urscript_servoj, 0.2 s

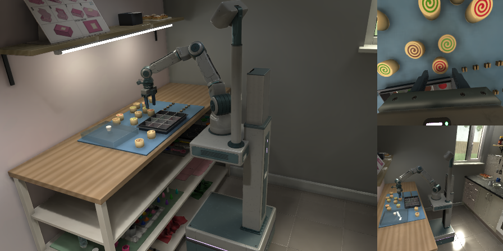R joints -136 -44 -122 95 -41 65 31, 590 -49 84, 0 0 -100, -9 -100 0, 60. Torso joints 488. Base. Camera -559 1552 781, 44 -80 -40, -89 -46 -6
servoj([-2.3774, -0.7653, -2.1220, 1.6544, -0.7113, 1.1384, 0.5410])
rq_move(117)
set_torso([0.488])
set_base([0.000, 0.000, 0.0000])

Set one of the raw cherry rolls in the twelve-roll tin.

servoj([-2.3825, -0.7943, -2.1365, 1.6598, -0.7314, 1.1093, 0.5478])
set_base([0.000, 0.000, 0.0003])
